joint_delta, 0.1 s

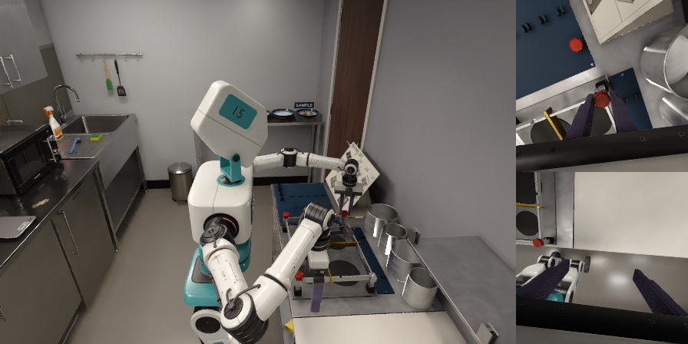R joints 112 74 -79 120 -67 114 -128, 330 -330 310, 0 0 -100, 0 -100 0, 128. L joints 84 37 -85 57 -95 89 100, 598 328 110, 0 0 -100, 98 -18 0, 31. Torso joints 399. Base. Camera 188 -986 1046, -2 88 -47, 100 2 -1

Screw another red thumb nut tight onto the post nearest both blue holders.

L502500495503499499234470
